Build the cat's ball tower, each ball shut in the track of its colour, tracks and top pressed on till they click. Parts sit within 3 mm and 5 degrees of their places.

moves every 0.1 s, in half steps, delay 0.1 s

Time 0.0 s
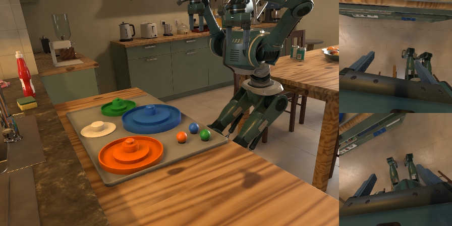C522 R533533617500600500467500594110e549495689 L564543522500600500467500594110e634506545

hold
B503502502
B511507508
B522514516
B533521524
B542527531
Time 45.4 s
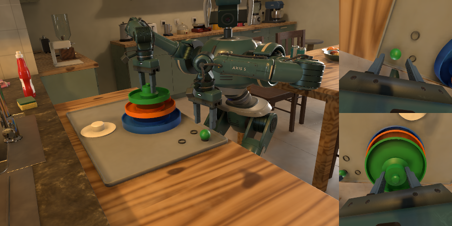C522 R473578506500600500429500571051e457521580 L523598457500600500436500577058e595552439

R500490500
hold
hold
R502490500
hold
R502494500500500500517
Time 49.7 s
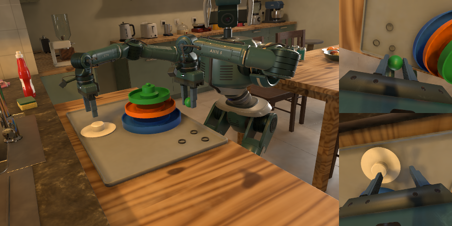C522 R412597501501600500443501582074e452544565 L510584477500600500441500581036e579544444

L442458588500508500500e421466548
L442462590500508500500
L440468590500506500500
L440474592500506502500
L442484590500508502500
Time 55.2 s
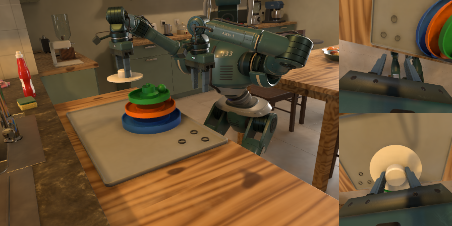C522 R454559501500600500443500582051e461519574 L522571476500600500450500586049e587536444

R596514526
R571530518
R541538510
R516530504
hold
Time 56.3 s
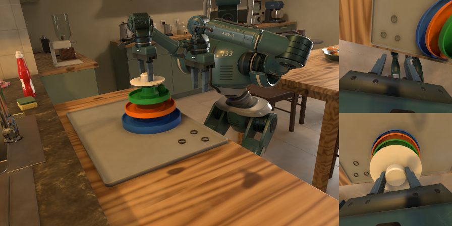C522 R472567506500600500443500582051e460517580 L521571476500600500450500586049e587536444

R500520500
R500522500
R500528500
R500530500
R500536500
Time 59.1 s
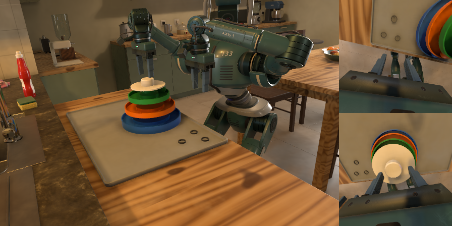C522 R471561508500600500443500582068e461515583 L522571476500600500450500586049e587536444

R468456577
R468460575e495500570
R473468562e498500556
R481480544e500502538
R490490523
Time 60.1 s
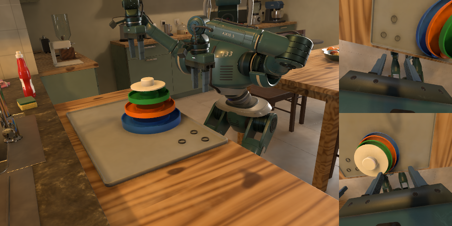C522 R462549529500600500443501582068e459515601 L521571476500600500450500586049e587536444

hold
hold
hold
hold
hold
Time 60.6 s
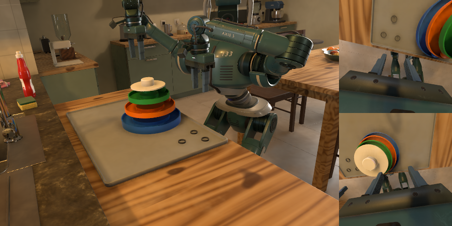C522 R462549529500600500443501582068e459515601 L521571476500600500450500586049e587536444

done
